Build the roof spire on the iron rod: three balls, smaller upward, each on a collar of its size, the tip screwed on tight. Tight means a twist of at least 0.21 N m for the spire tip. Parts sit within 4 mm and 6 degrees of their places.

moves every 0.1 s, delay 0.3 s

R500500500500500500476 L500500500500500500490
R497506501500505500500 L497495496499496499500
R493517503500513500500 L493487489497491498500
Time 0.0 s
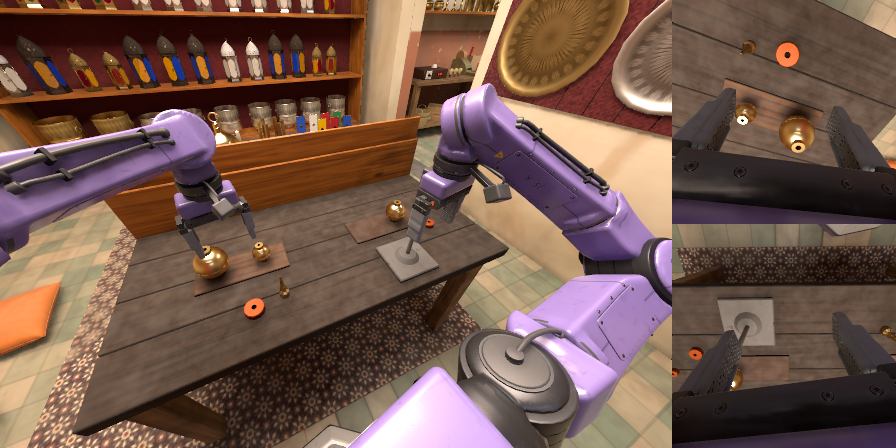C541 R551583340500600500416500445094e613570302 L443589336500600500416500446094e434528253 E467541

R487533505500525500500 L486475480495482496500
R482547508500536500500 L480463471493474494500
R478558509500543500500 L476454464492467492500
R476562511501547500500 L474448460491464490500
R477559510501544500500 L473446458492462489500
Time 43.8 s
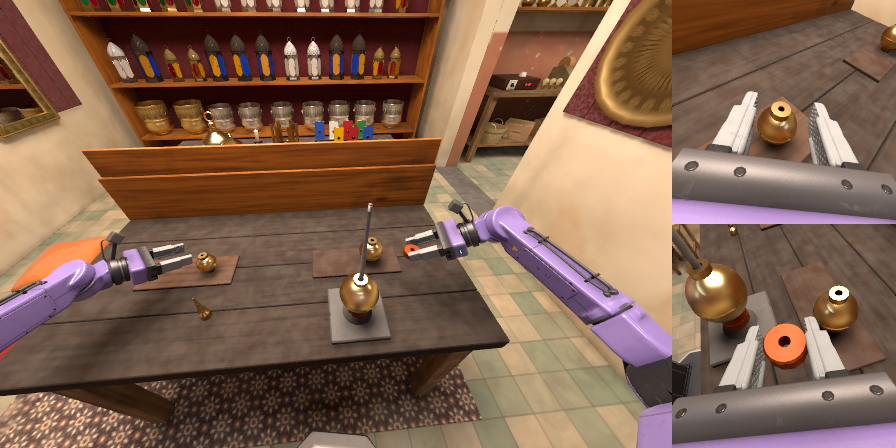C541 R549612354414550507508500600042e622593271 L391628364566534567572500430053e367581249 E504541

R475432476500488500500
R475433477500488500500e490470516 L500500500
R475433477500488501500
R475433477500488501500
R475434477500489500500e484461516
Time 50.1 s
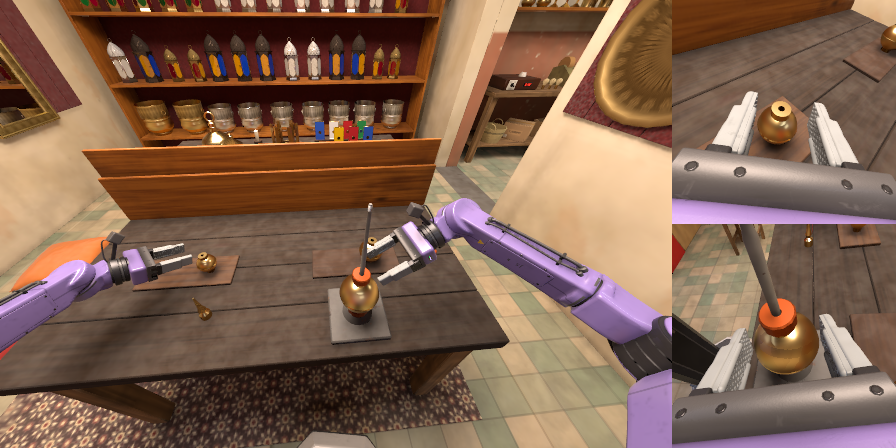C541 R526609338415549480477500597070e618587278 L391628364566534567572500430053e367581249 E504541

R523518571500525508500
R520520569501525508500
R516523564501523507500
R507525550501518505500e483516512
R498524534501512503500
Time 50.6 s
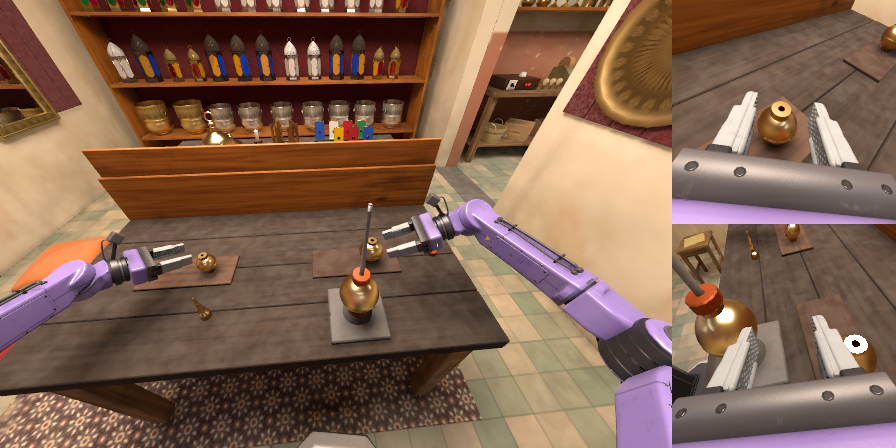C541 R537614362408540505505500600057e614592281 L391628364566534567572500430053e367581249 E504541

R494518519
hold
hold
hold
hold
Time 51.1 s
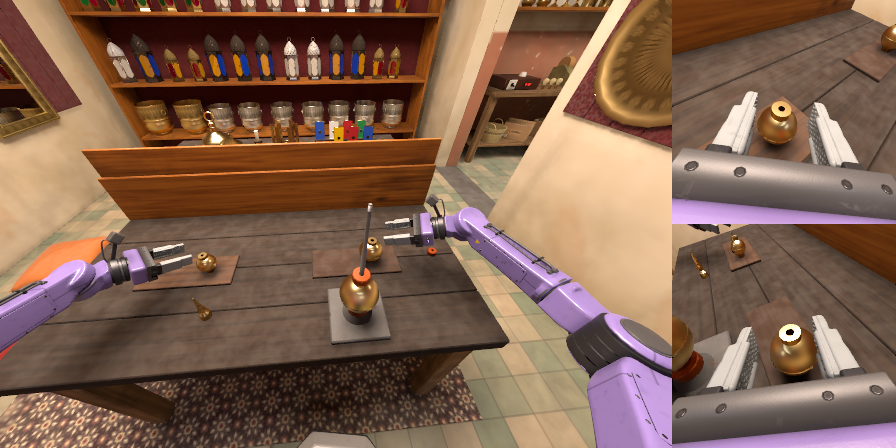C541 R538622378409534522524500597057e609596284 L391628364566534567572500430053e367581249 E504541

hold
R492506501
R485511502
R478517504
R476518505
R479517505
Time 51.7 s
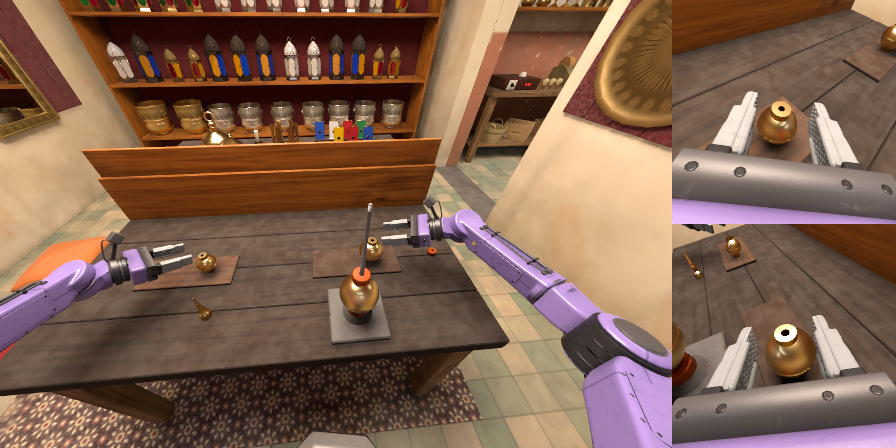C541 R537623378409534523525500597057e608597285 L391628364566534567572500430053e367581249 E504541

R482513504
R489509502
R494505501
hold
hold
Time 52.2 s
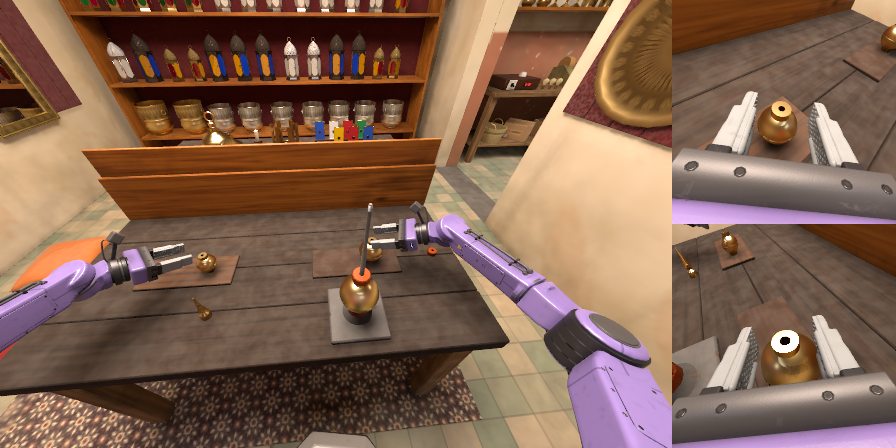C541 R529629380409534523524500597057e604599288 L391628364566534567572500430053e367581249 E504541

hold
R500500500500500500460
R500500500500500500460
R500500500500500500461
hold
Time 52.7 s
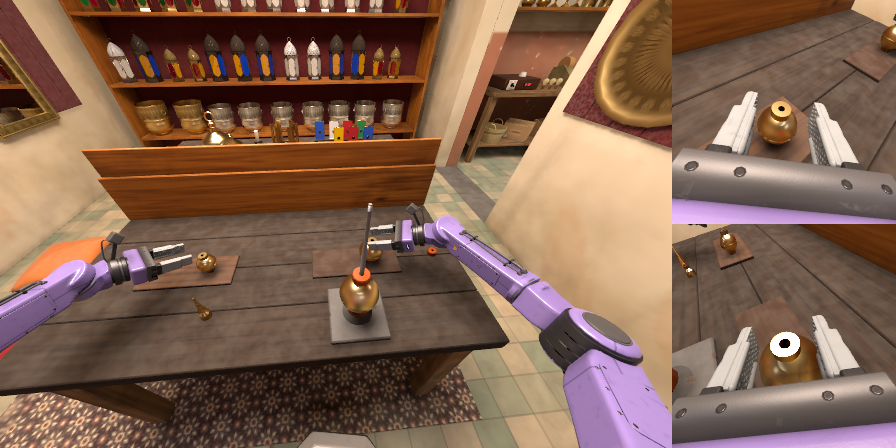C541 R528630380409534523525500597039e603600288 L391628364566534567572500430053e367581249 E504541

R500498500
R500489499
R500476499e505493499
R500459498
R501446495500499500500
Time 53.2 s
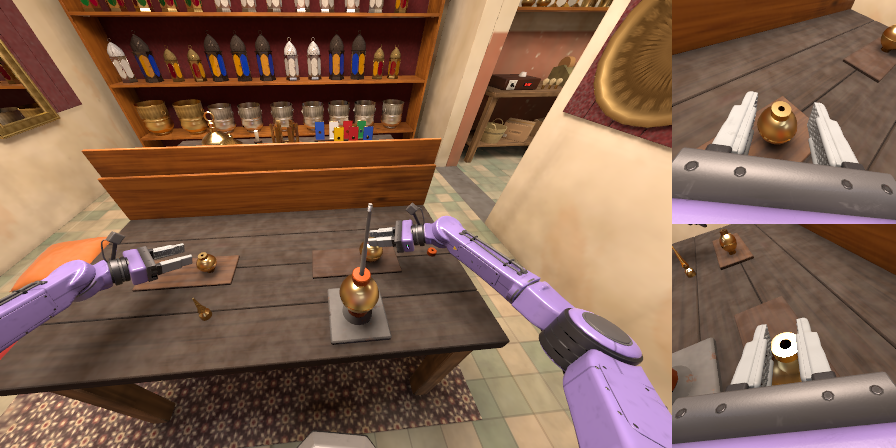C541 R528630380409535523525500597027e603599288 L391628364566534567572500430053e367581249 E504541

R501437487500498501500
R502433478500496501500e520473490
R503432470500495501500e522474487
R503432465501494500500e522477484
R503433462501494500500
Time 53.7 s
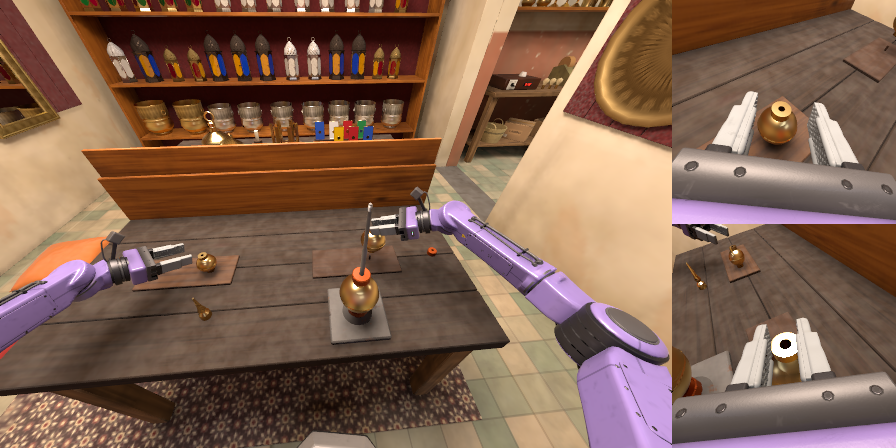C542 R529612377409535522523500597027e608592286 L391628364566534567572500430053e367581249 E504541

R503433461501494500500
R503433461500494500500
R503432461500493501500
R503432461500493500500e510476489
R503432461500493501500e508479490
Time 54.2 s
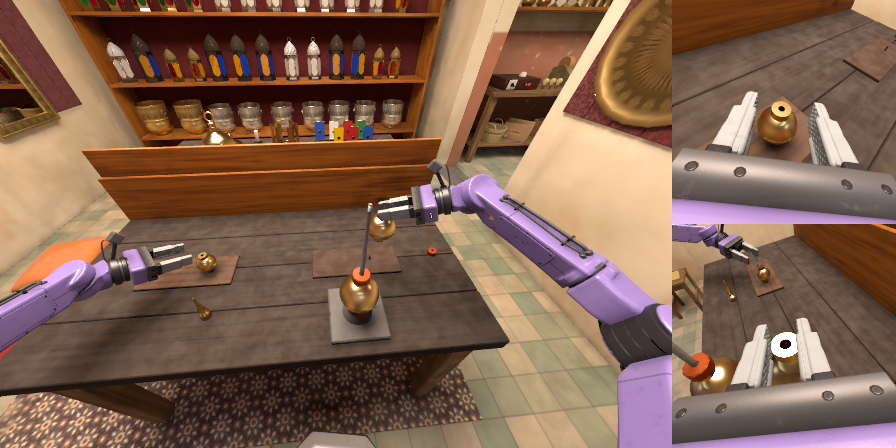C541 R530587364407534516517500599027e616582281 L391628364566534567572500430053e367581249 E504541

R503432461500494500500
R504432461500494500500
R504432461500494500500
R504432461500494501500e501478495
R502434461500494501500
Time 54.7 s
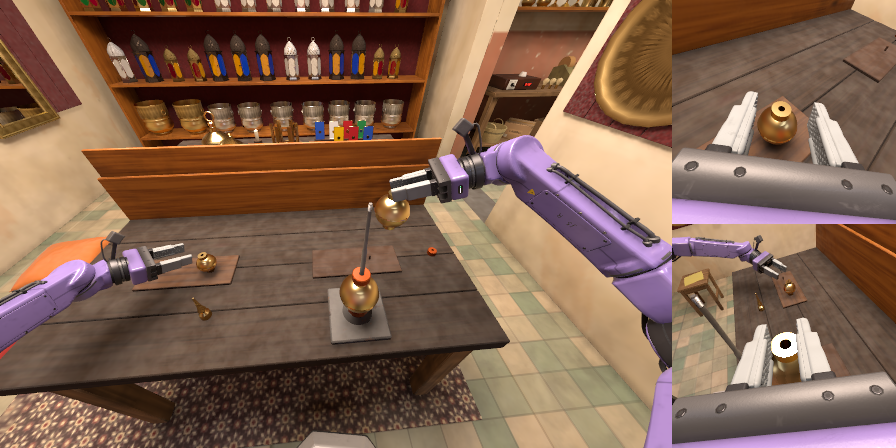C541 R531562350407535508509500600027e619573276 L391628364566534567572500430053e367581249 E504541

R498436463500494501500
R487446467500494500500e494474499
R475457472500495500500e491470500
R465474481e490472501
R459487488
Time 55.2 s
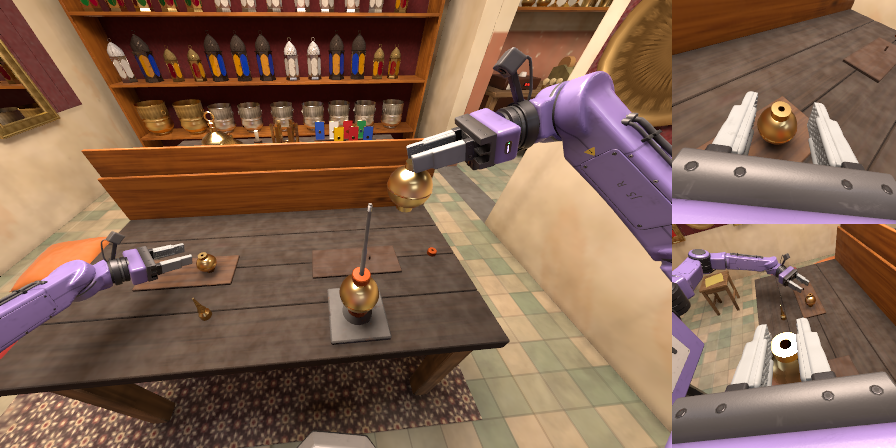C541 R531538336406534501501500600027e619564275 L391628364566534567572500430053e367581249 E504541

R460497494
R465501497
R476502498
R486501499
hold
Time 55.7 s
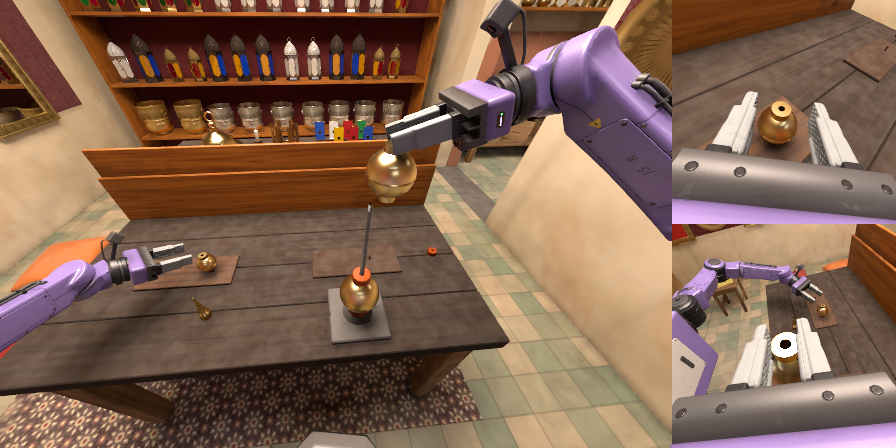C541 R517532331406534498498500600027e615556276 L391628364566534567572500430053e367581249 E504541

hold
hold
R500503500
R500507500
R500509500
R501510500
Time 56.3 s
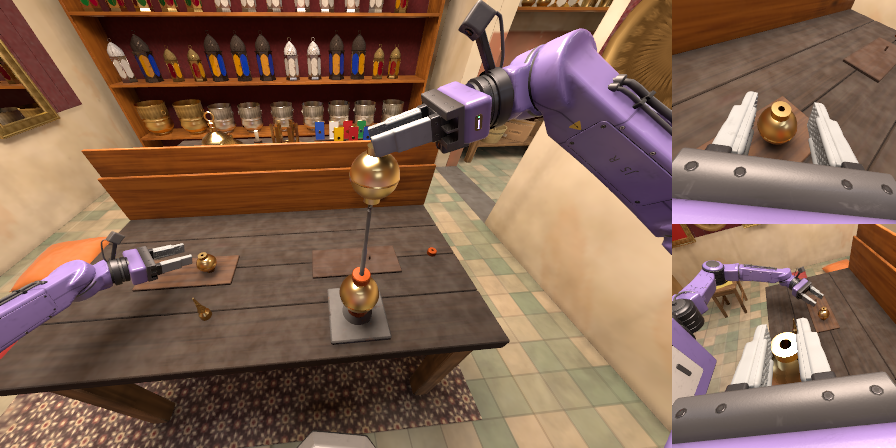C541 R514532331406534499499500600027e614555277 L391628364566534567572500430053e367581249 E504541

R501511500
R501511500
R500512499
R500511499
R500509499
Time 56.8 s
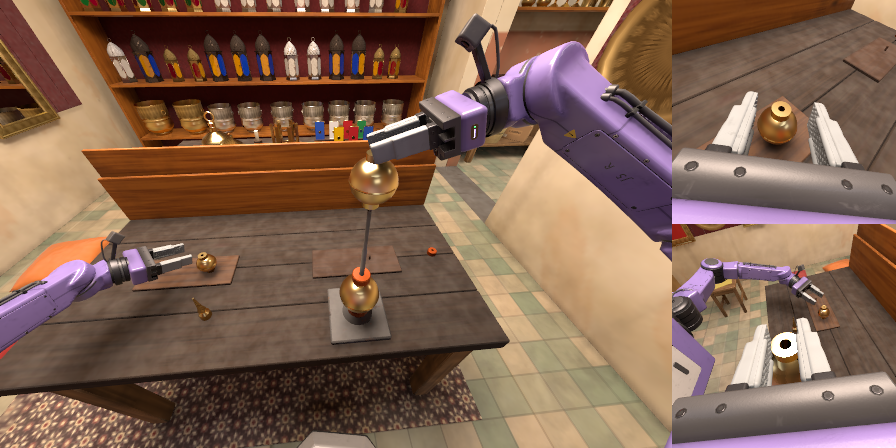C541 R514536331406534499499500600027e615557277 L391628364566534567572500430053e367581249 E504541

hold
hold
hold
R500499500
hold
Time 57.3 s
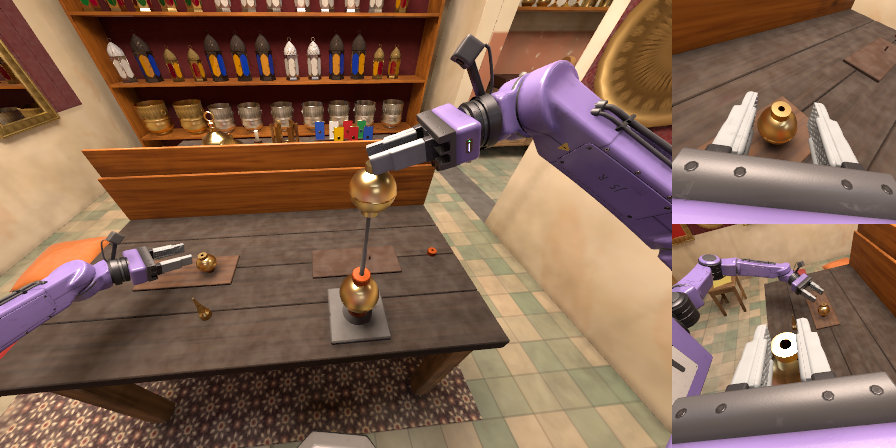C541 R514540331406534499499500600027e616558276 L391628364566534567572500430053e367581249 E504541

R500500500
R500508500e502507501
R500518499e505512499
R500530499
R501541500
R500551500
R500560500e512524492
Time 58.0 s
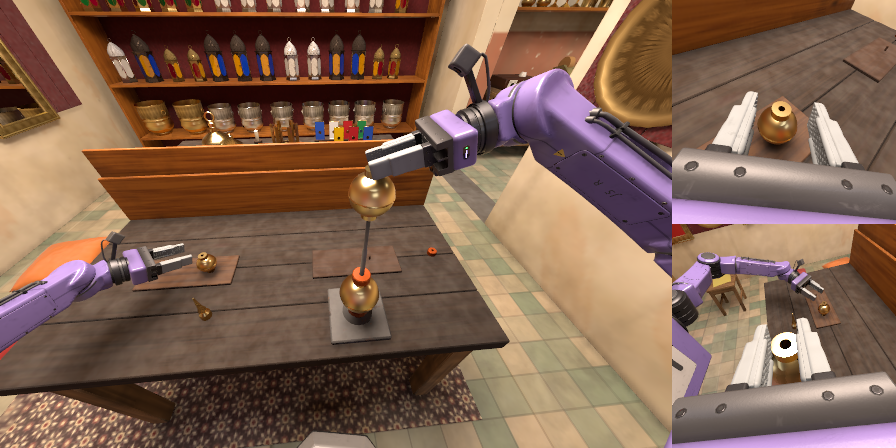C541 R514544331406534499499500600027e617561276 L391628364566534567572500430053e367581249 E504541

R500566499e511528493
R501568499e510529493
R501564499
R501558499
R500546499
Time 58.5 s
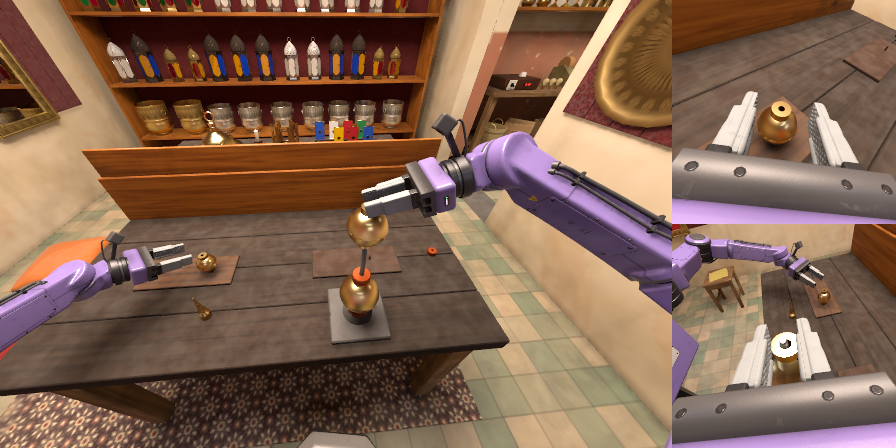C541 R513565331406534499499500600028e621570273 L391628364566534567572500430053e367581249 E504541

R500535499
R500524499
R500517500
R500511500
hold
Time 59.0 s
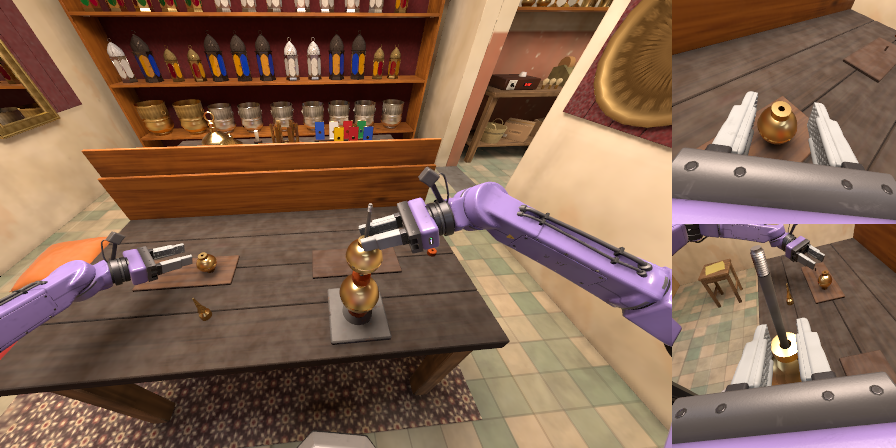C541 R513583331406534499499500600027e623576272 L391628364566534567572500430053e367581249 E504541

hold
hold
R500501500500500500530
hold
hold
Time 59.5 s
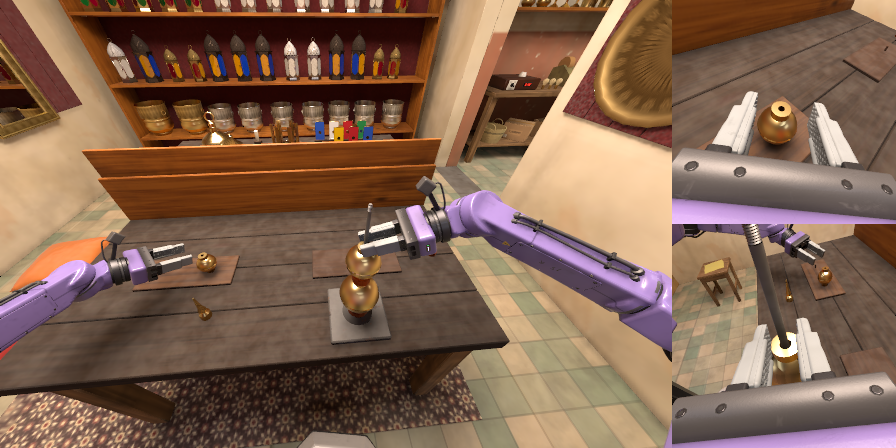C541 R513585331406534499499500600027e623577272 L391628364566534567572500430053e367581249 E504541

hold
R502499500
R512497500
R525494501
R542494504500501499500e513502479
R555497509500503499500e515504474
R560510518500508498500
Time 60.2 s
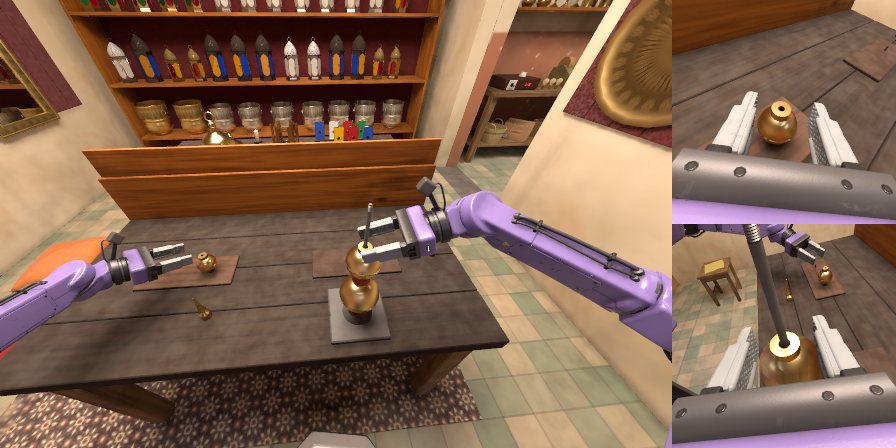C541 R515585331406534499499500600057e624577270 L391628364566534567572500430053e367581249 E504541

R560523527500512497500
R557535535499515497500
R555541539499517496500
R554544541499518496500
R554546541499519496500
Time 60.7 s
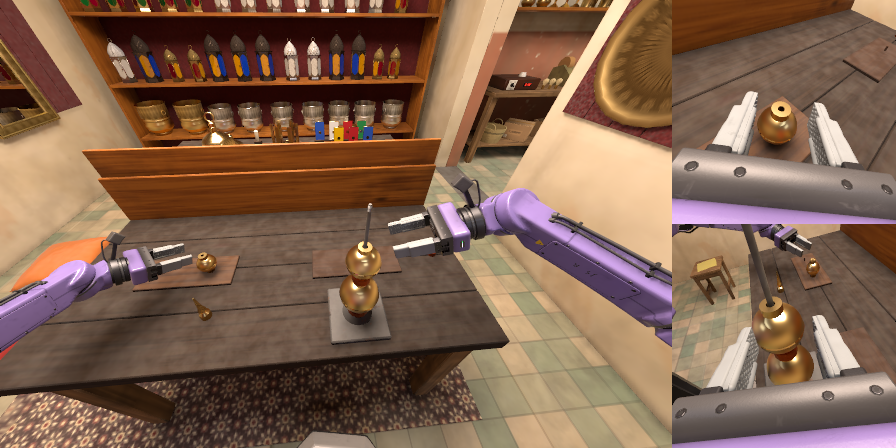C541 R534587336407536506507500600057e629578261 L391628364566534567572500430053e367581249 E504541

R554546541499519496500
R554546541499519495500e501509496
R555546541499519495500e500510499
R555546541499519495500e498512504
R555546541499519496500
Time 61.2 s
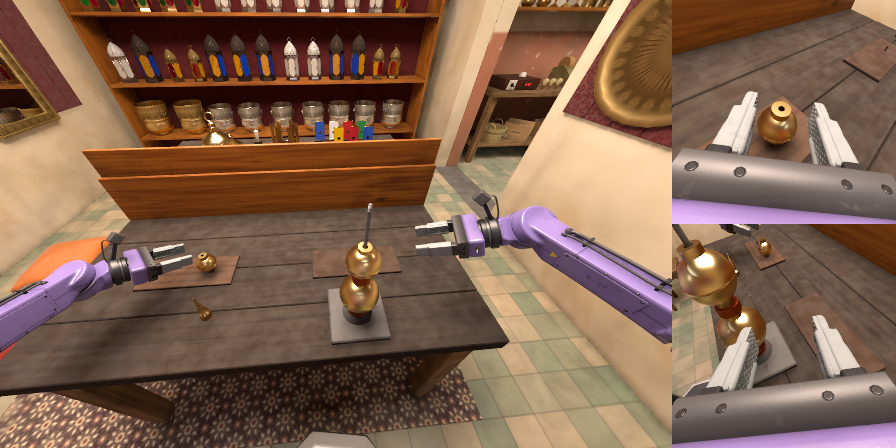C541 R554604351412540526529501596057e630581257 L391628364566534567572500430053e367581249 E504541

R555546540498519496500
R555545540498519496500
R555545540498519496500
R551546540498518496500
R545546539498517497500
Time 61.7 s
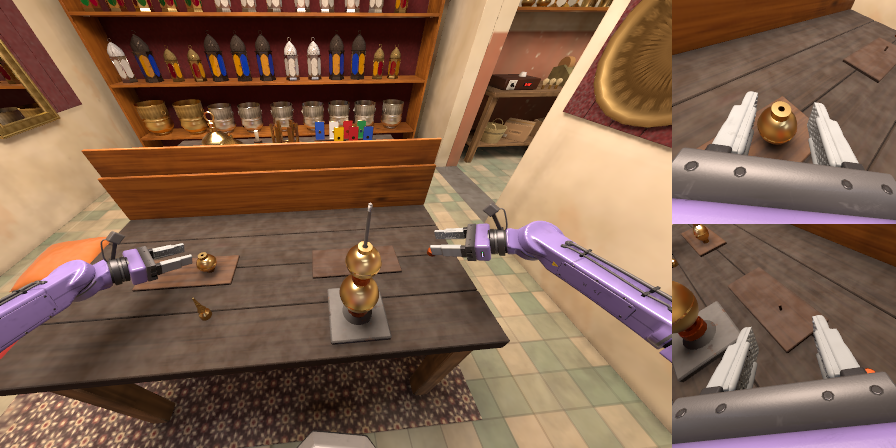C541 R575620366423545545551500586057e629585260 L391628364566534567572500430053e367581249 E504541

R530543533498513498500
R515536526499509499500
R504524517
hold
R499505504
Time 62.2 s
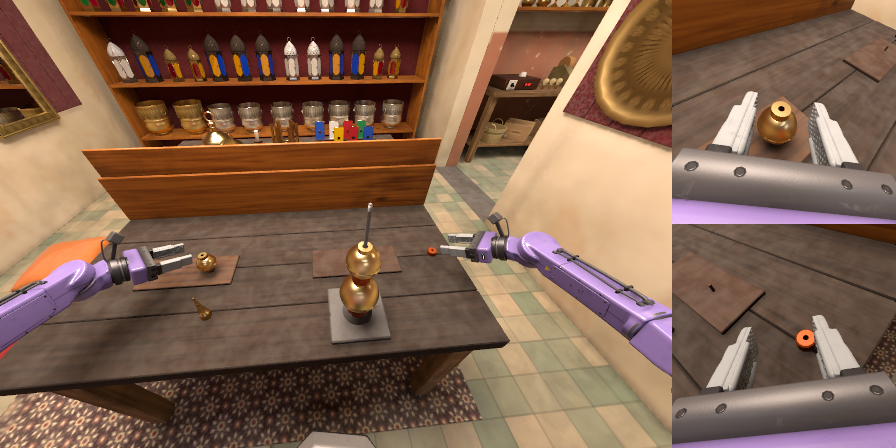C541 R592637380436549558567500574057e625589267 L391628364566534567572500430053e367581249 E504541

hold
hold
hold
R495509504
R491517509e490512510
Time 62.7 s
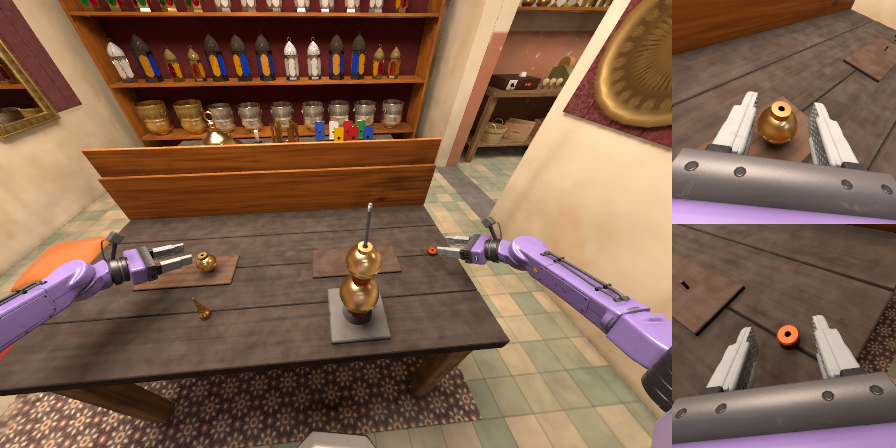C541 R592642383438550560570500572057e623591270 L391628364566534567572500430053e367581249 E504541

R487525513
R486528515
R487526513
R489521510
R493513506
R496507503
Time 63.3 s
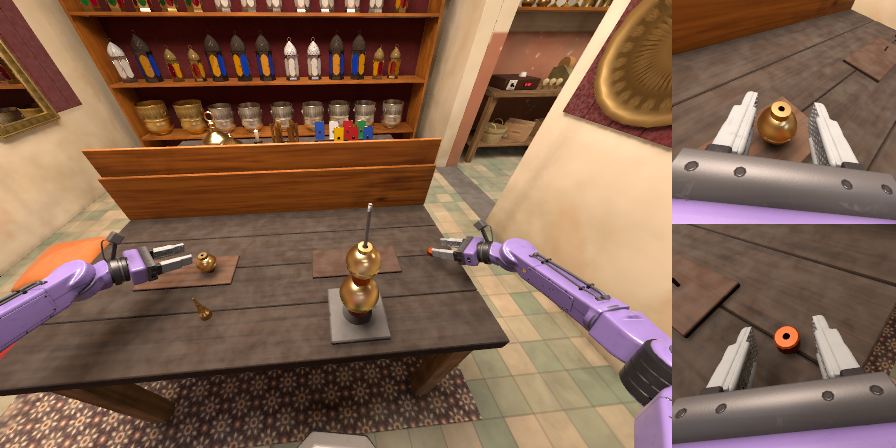C541 R589649387437550560569500572057e618596275 L391628364566534567572500430053e367581249 E504541

hold
hold
hold
R500500500500500499460
R500500500500500499460
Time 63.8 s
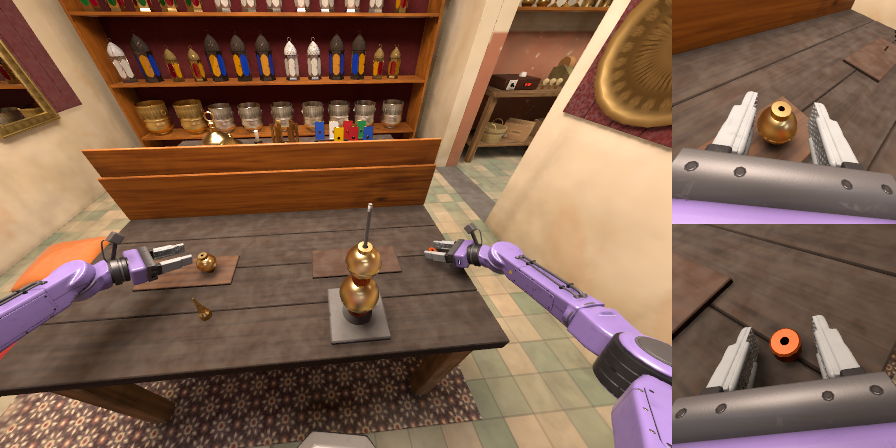C541 R586653389437550560570500572057e616598277 L391628364566534567572500430053e367581249 E504541

R500500500500500500460
R500500500500500500470
R500498500
R500488500
R499474499
R494456494500498500500
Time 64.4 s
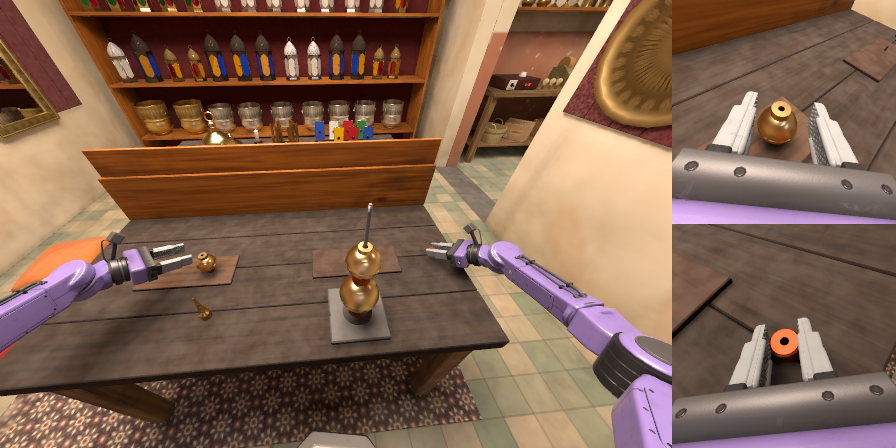C541 R586653389438550560570500572030e616598277 L391628364566534567572500430053e367581249 E504541

R487443487500495500500e518474485
R477437478500491500500
R468437470500488500500
R462438465500486500500
R459440461500485500500
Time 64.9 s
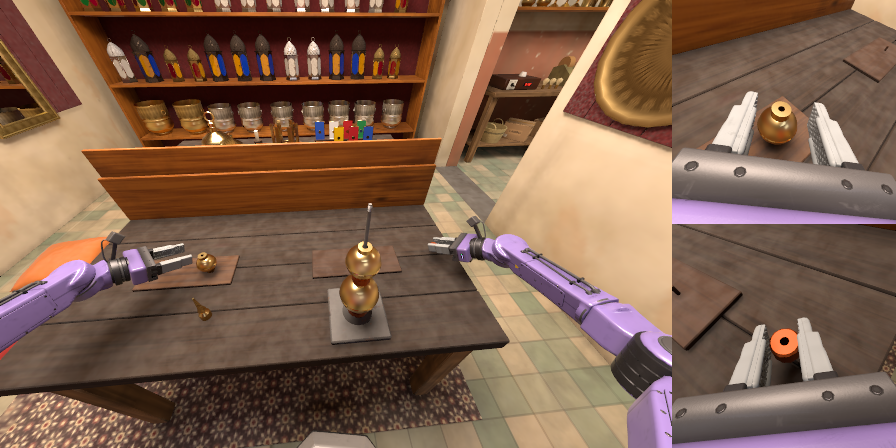C541 R584641387437550559568500573030e621590273 L391628364566534567572500430053e367581249 E504541

R459440460501484500500
R458440459501484500500e509482485
R458440459501484500500e506485488
R458440459500484500500
R458440459500484500500
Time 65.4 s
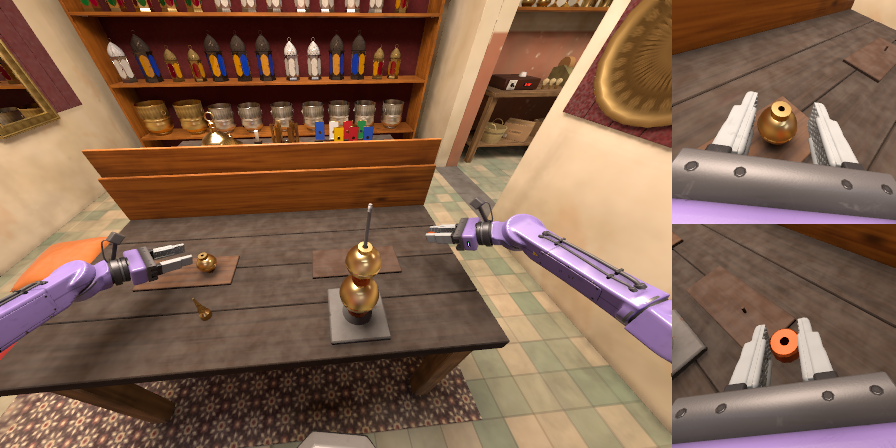C541 R571618375428550548555499584030e626581266 L391628364566534567572500430053e367581249 E504541

R458440459500483500500
R459440459500483500500
R459440459501483500500
R459440459501484500500
R459440459501484500500e494484508
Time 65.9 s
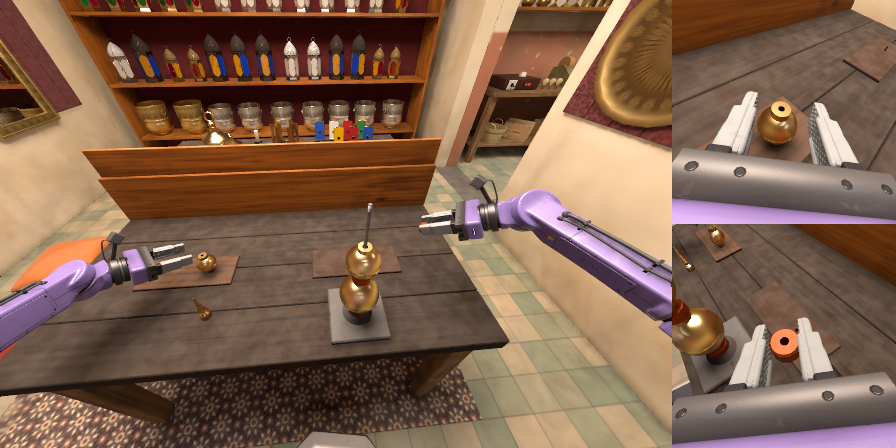C541 R555596360420550533537498593030e628575263 L391628364566534567572500430053e367581249 E504541

R459440459501484500500
R459440459500484500500
R460441460500484500500
R462443462500485500500
R467451467501487500500e487482514
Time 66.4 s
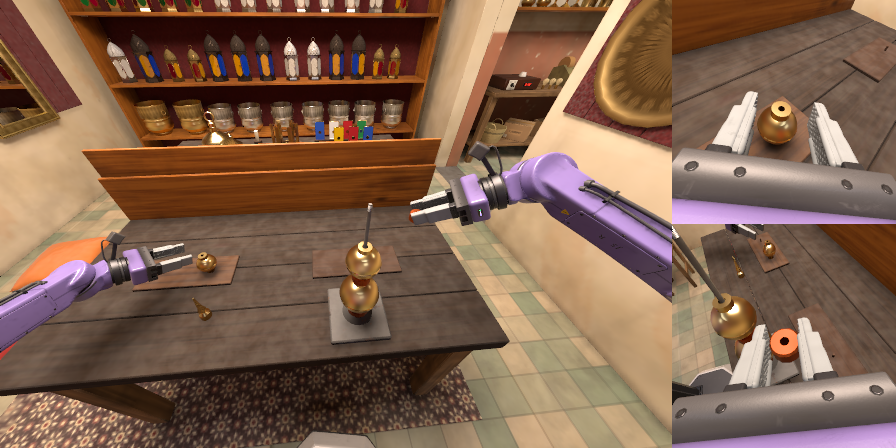C541 R540574345415550516517497598030e626568266 L391628364566534567572500430053e367581249 E504541

R474462474501490500500
R484476483
R492487490
R497494496
hold
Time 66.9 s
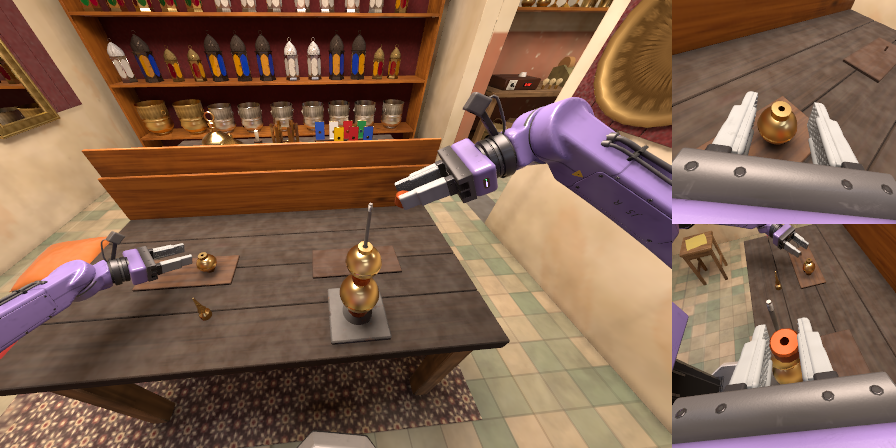C541 R527555333414550502500496600030e621561271 L391628364566534567572500430053e367581249 E504541

hold
hold
R493500500
R485500499
R475500499
